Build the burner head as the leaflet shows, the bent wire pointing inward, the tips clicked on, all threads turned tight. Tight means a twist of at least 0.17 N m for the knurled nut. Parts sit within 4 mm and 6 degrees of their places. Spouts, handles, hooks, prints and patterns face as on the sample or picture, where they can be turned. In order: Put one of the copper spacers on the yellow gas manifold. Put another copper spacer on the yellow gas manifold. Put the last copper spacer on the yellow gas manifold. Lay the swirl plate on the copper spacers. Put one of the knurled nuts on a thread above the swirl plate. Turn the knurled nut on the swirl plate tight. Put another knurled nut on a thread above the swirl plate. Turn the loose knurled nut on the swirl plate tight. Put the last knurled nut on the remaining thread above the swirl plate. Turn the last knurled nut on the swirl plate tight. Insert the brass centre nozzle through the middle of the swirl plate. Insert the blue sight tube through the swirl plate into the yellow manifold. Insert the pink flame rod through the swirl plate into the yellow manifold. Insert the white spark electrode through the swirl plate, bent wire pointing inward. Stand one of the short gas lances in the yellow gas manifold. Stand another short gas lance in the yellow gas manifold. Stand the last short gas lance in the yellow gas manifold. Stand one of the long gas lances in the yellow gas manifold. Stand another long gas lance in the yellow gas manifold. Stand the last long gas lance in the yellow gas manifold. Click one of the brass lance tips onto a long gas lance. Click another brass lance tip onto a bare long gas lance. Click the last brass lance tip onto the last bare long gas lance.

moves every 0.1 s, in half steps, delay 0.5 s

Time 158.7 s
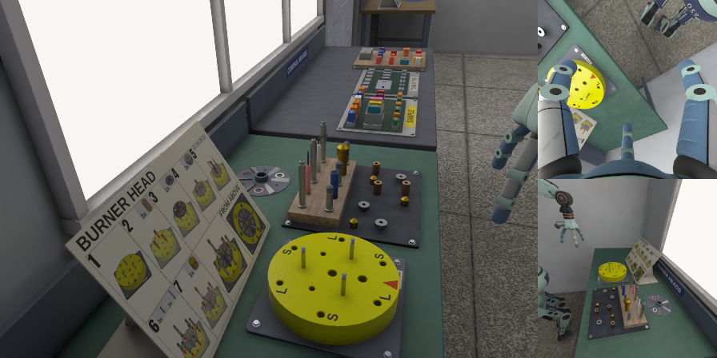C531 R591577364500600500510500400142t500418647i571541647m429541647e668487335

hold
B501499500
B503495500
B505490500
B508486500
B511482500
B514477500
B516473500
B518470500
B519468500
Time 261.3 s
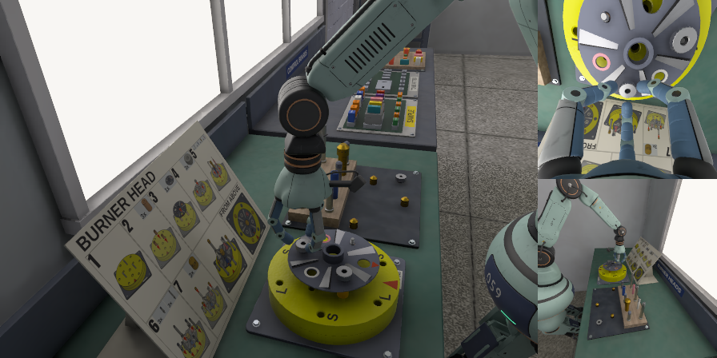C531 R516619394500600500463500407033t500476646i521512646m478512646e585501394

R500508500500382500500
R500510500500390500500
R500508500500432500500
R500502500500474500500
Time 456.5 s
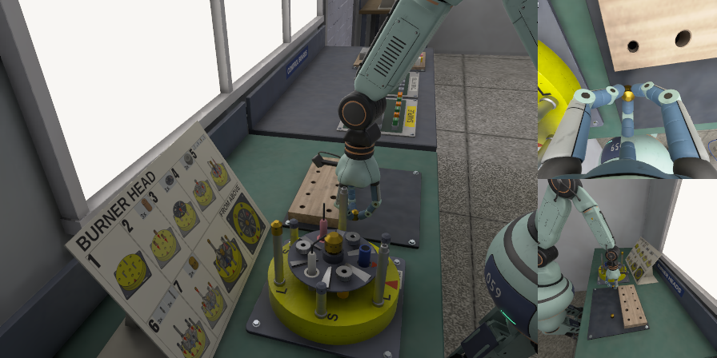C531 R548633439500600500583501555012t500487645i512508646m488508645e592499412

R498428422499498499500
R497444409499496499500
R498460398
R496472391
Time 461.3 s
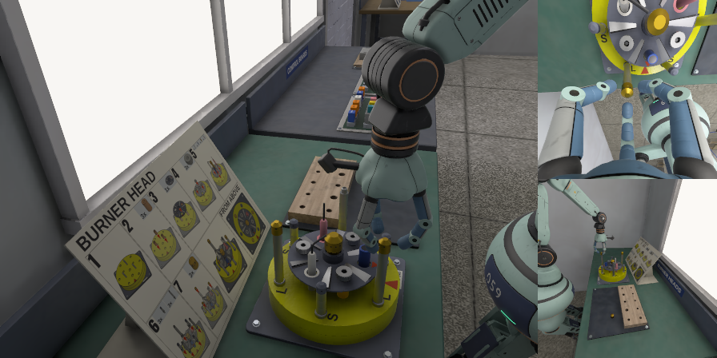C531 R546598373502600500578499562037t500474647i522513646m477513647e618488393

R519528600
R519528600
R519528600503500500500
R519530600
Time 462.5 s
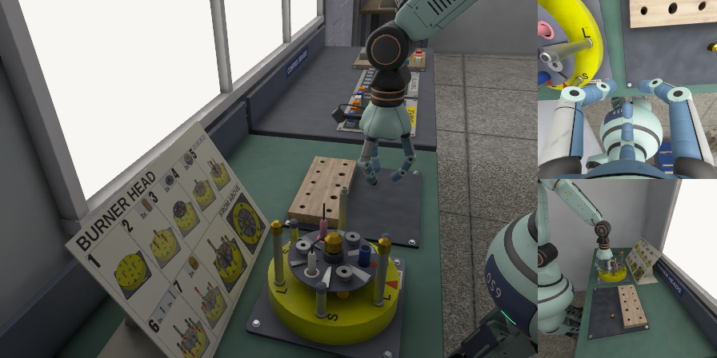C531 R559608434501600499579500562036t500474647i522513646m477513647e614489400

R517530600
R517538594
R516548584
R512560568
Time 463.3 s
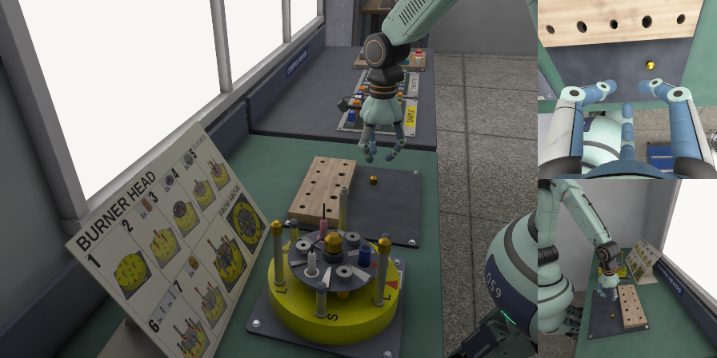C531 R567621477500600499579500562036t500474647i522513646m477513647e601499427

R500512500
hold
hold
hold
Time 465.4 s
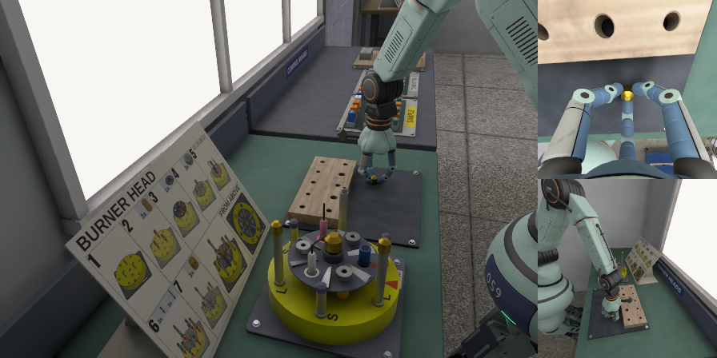C531 R569644486500600500579500562015t500485646i513508646m487508646e593510441

R495416489
R491404478
R487402468t500522486i473484479m528483478
R482410454t500525484i470483475m531481474
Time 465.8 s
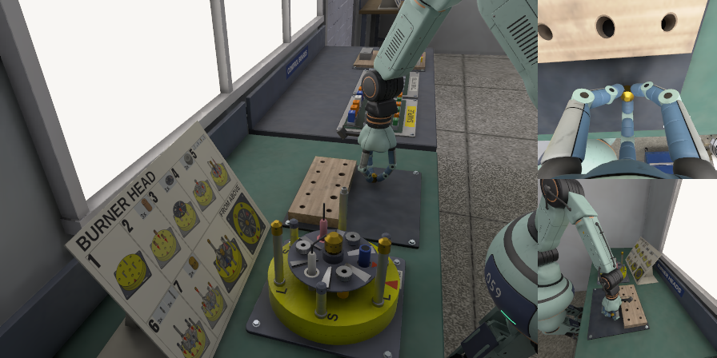C531 R569640486500600500579500562013t500486645i512507645m488508646e594508439

R476418443t500528481i467481471m534480470
R470430430t500527482
R466438420i467481472
R463454414
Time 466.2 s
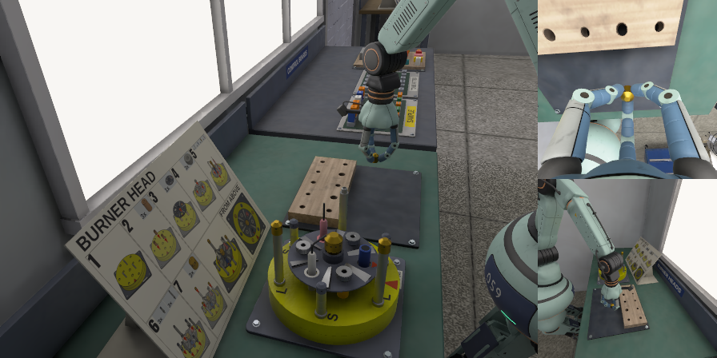C531 R566618480500600500579500562012t500486645i512507645m488508646e601499426

R460464408
R458472405
R459478407
R458484405
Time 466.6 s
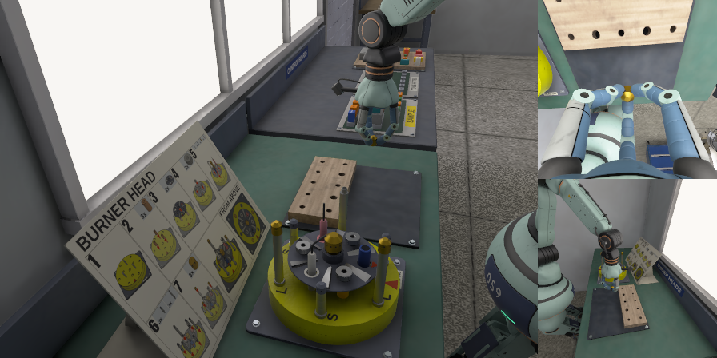C531 R560604467500600500579500562012t500487645i512507645m488508646e608492411

R458486405
R459488407
R459492410
R462500415499500501500
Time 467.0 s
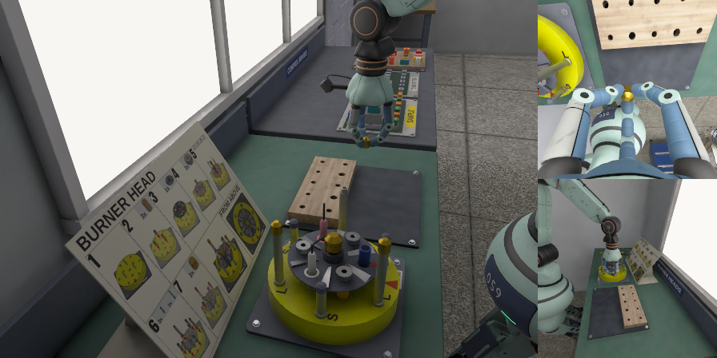C531 R552598446500600501579499562012t500487645i512507645m488508646e612490402

R466510425
R475518447
R488522473
R496516490t500525484i470482475m531480473
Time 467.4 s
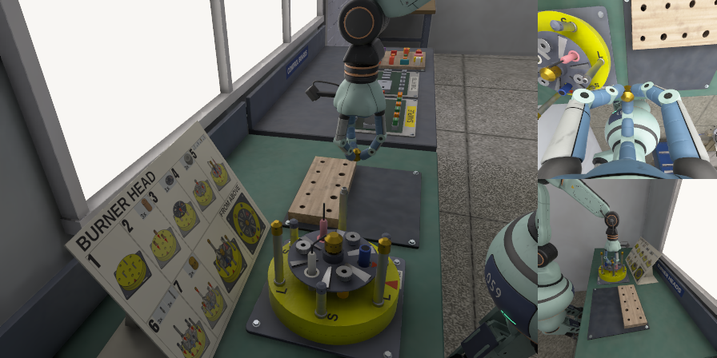C531 R543595426501600501579499562012t500487645i512507645m488508646e614489398

Rt500519489i476486483m525483481
R500500500m525484481
hold
hold
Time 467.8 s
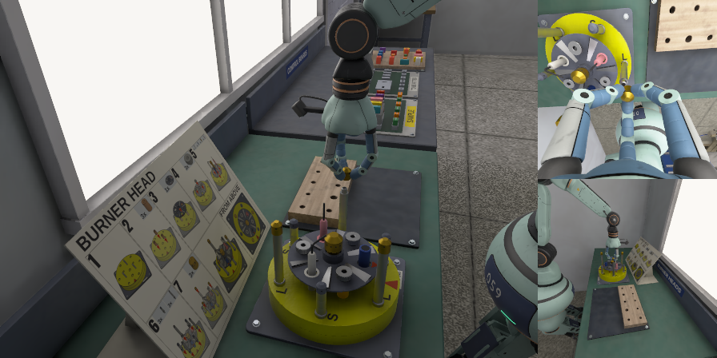C531 R537598414500600501579499562012t500487645i512507645m488508646e610490397

R499504501496500501500
R499510501491500503500
R499512501493500501500
R500514500
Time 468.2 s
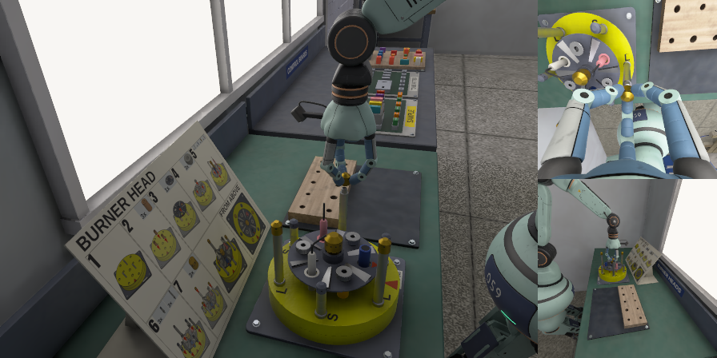C531 R537599414500600500579500562012t500486645i512507645m487507646e610490397

R500514500
R500514500
R500518500t500522487i473484480m528482478
R500520500t500525484i471482476m531481473
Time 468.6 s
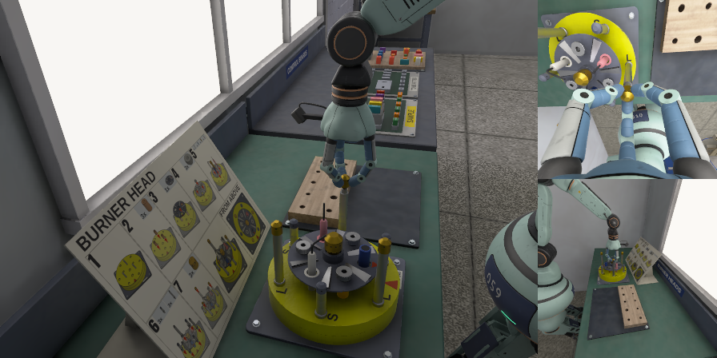C531 R537601414499600496579503562012t500486645i512507645m487507646e609490398

R500522500t500527482i468481473m534479470
R500524500
R500516500i467481472m534481471
R500504500
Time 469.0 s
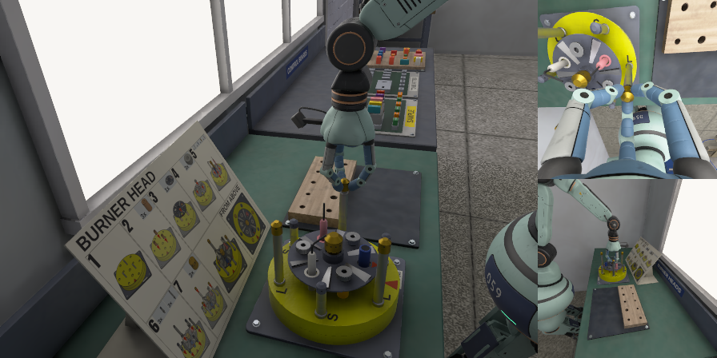C531 R537603414499600496579503562012t500486645i512507645m487507646e608491398

R500504500
hold
hold
Rt500515492i481489488m519489488
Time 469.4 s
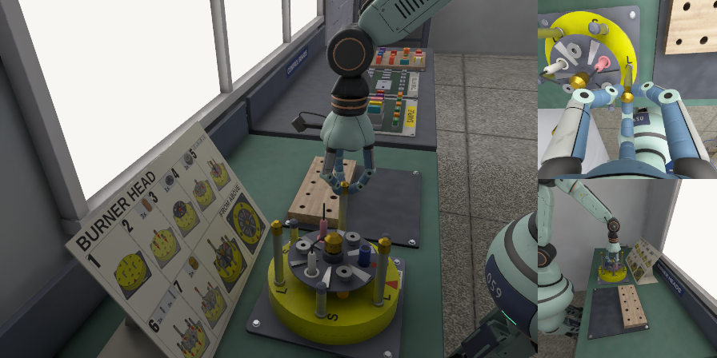C531 R537604414499600496579503562012t500486645i512507645m488507645e607491398

Rt500501500i499500500m501500500
Rt500498500i502501500m499501500
Rt500496500i503502500m497502500
Rt500489500i509505500m491505500
Rt500473501i523513501m477513500
Rt500477501m478512500
Rt500485501i515508501m485508501
Rt500496500i505503500m495503500
hold
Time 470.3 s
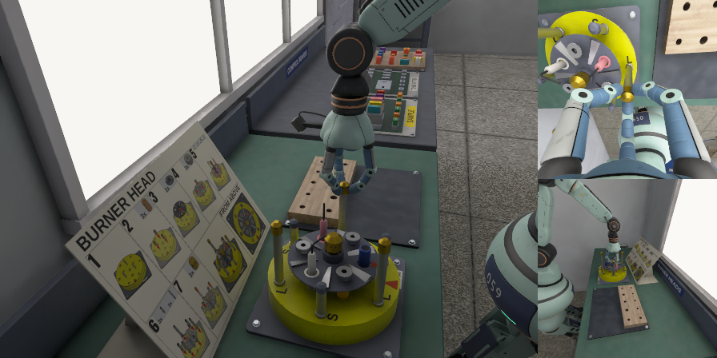C531 R537604414499600496579503562018t500483645i514509645m485509646e607491398

R500492500
R500480500
R500462500
R500444500
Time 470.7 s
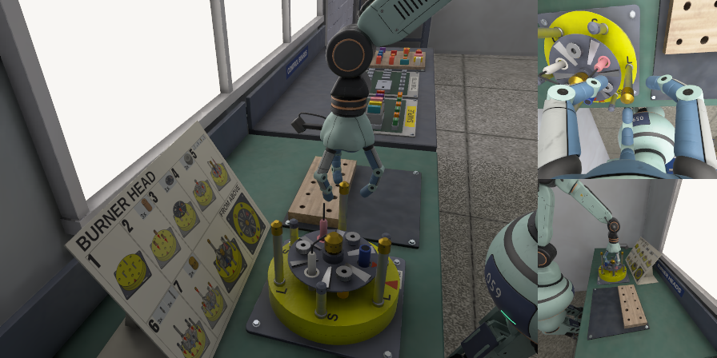C531 R537605414499600496579503562066t500459647i535520646m464521646e607491398

R503432506
R505428514
R507432531
R512438554
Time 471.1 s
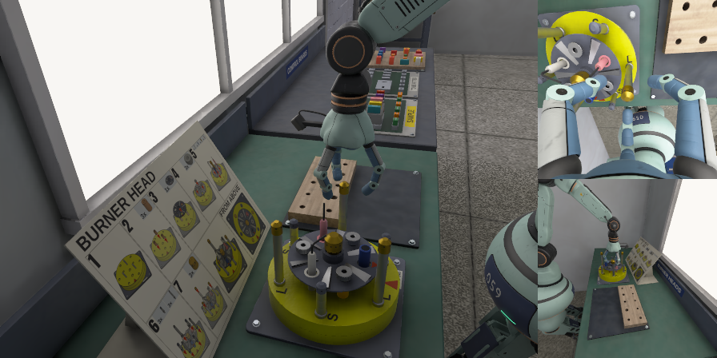C531 R537602414499600496579503562066t500459647i535520646m465521646e609490398

R516446567
R518456566
R514466556
R510476537
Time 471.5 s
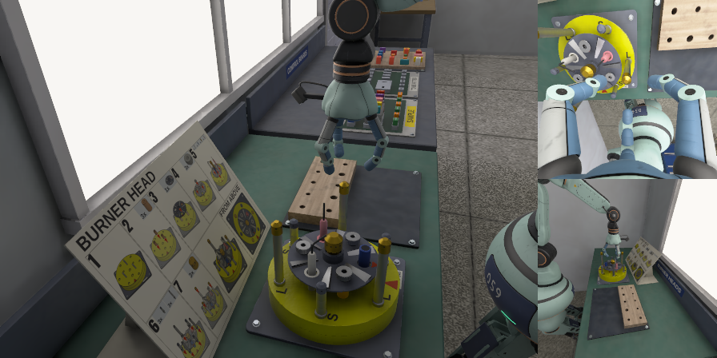C531 R537587416499600496578504562066t500459646i535520646m465521646e616488397

R505488520
hold
hold
hold
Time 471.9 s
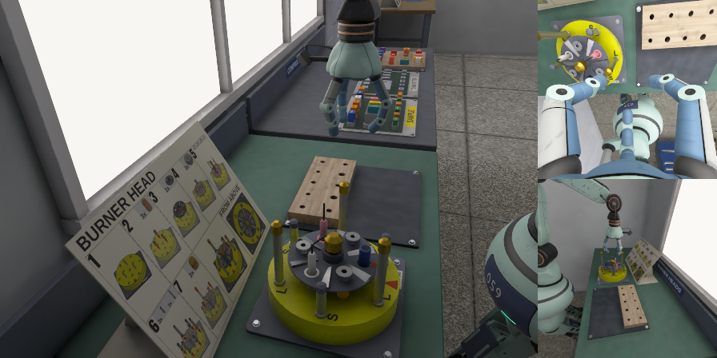C531 R541576430499600495579504562066t500459646i535520646m465521646e618488397

hold
R500500500
hold
hold
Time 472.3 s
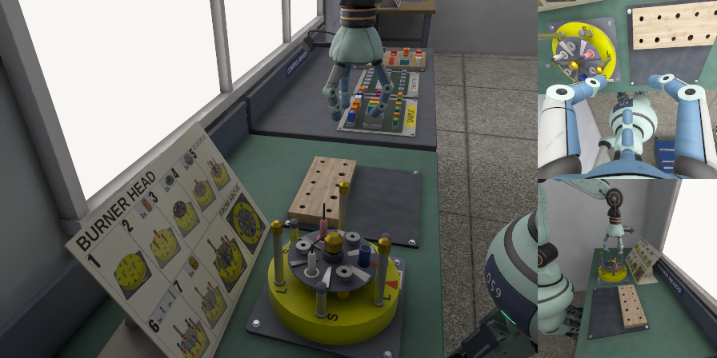C531 R542573434499600496579504562066t500459646i535520646m465521646e618488397

hold
hold
hold
hold
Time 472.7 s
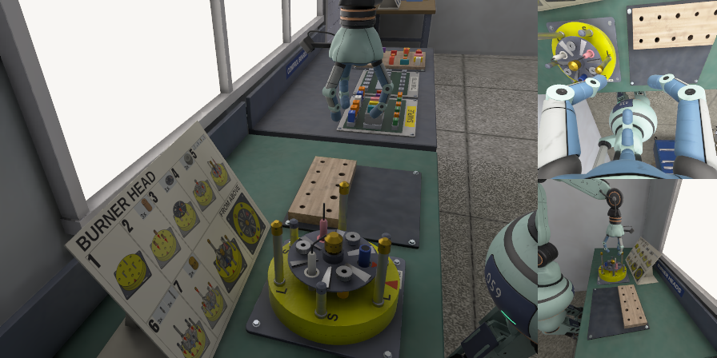C531 R542573434499600496579503562066t500459646i535520646m465521646e618488397

hold
hold
hold
hold
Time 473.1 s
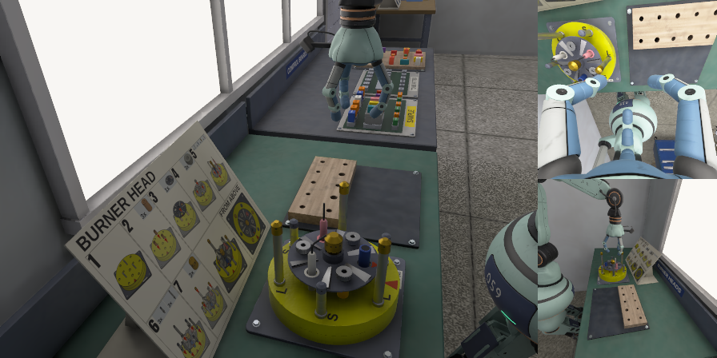C531 R542573434499600496579503562066t500459646i535520646m465521646e618488397

done
